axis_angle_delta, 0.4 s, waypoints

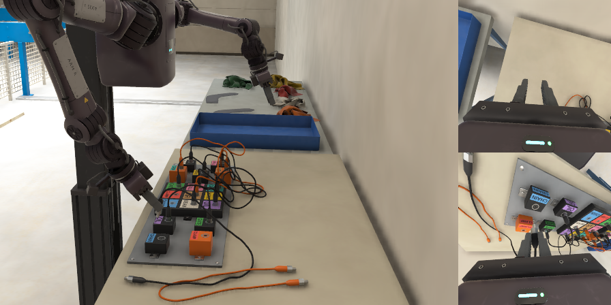R 142 -329 137, 50 34 -80, -48 87 7, 14. L 438 424 252, 37 6 -93, 17 -98 0, 28. Base. Camera 384 -1542 670, -5 95 -31, 100 6 2

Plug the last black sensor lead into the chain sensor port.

right position: 0.0 1.1 -2.0; rotation: 0.05 -0.99 0.12 7.7; gripper: 0.0
left position: 0.2 -0.2 0.0; rotation: 0.66 0.75 -0.11 0.1
base: 0.0 0.0 0.0
